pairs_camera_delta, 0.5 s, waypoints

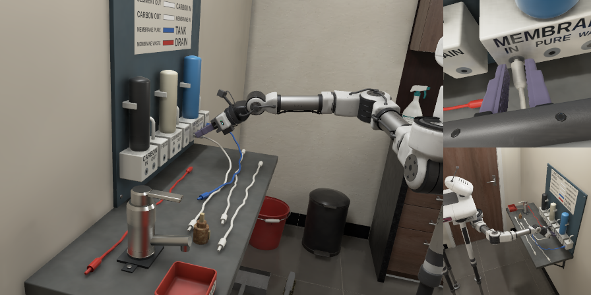R -74 -51 1276, -84 43 34, 24 -28 93, 20. Camera 466, 7 -95 -31

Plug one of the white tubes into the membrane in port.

position x=+19 y=+6 z=-3 rotation rx=+0.4 ry=+0.4 rz=+0.5 grip=-1
